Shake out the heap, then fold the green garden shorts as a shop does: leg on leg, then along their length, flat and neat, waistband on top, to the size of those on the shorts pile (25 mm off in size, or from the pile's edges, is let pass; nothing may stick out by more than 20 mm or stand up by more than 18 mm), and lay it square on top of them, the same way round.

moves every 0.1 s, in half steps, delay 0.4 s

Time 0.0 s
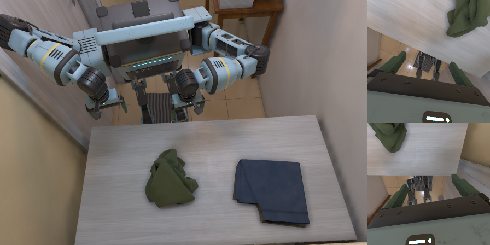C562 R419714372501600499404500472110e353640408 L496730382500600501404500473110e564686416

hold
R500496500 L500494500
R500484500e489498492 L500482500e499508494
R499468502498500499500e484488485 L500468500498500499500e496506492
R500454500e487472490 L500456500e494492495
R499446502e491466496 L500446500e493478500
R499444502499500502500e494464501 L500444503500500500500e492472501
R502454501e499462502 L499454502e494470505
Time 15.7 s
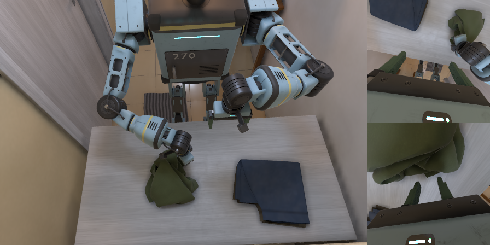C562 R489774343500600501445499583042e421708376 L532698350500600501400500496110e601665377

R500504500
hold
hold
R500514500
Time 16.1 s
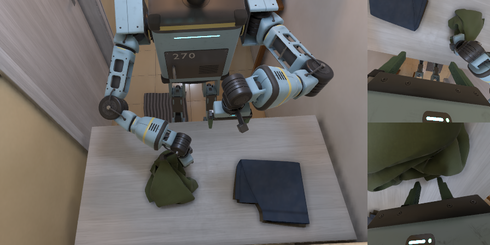C562 R489779343500600500446500584042e422711378 L532698350500600501400500496110e601665377

R498526499
R498532499
R500528497
R498522499
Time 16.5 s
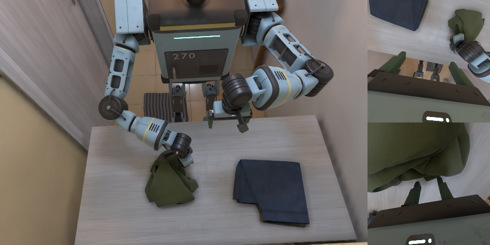C562 R489780343500600500446500584042e422710377 L532698350500600501400500496110e601665377

R497514500
R500512500
R500510500
R500508500
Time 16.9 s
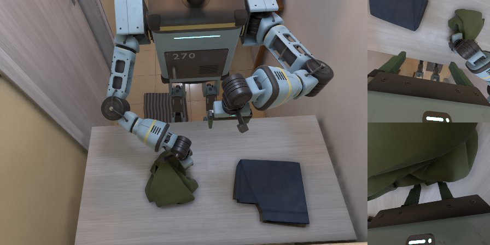C562 R489786343500600500446500584042e423713378 L532698350500600501400500496110e601665377

hold
hold
hold
hold
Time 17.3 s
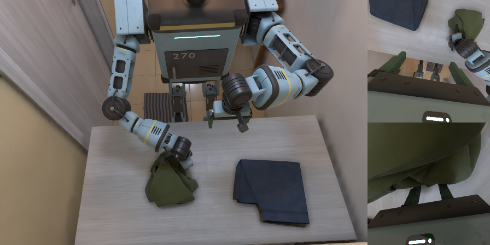C562 R489787343500600500446500584042e424714379 L532698350500600501400500496110e601665377

R500506500498500499493
R500504500498500499488
hold
hold
hold
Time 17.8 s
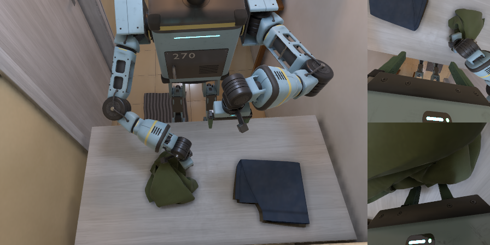C562 R489787343500600501446499584042e424714379 L532698350500600501400500496110e601666377

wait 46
R500504500500500500491
hold
hold
R500504500498500499503
R500504500498500499497
